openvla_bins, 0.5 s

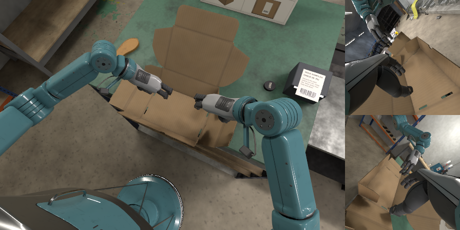R 119 -8 566, 6 16 99, -84 -52 14, 70, tips 15 4 125, 22 89 125, 4 89 125. L -55 -78 661, 20 21 96, -94 -24 25, 46, tips 16 -17 124, 21 -78 125, 4 -79 125. Base. Camera 707, -8 -33 -94

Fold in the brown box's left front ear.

127 126 129 128 128 128 186 128 128 128 128 128 128 128 128 128 126 128 127 128 128 128 131 128 128 128 128 128 128 128 128 128 128 128 128
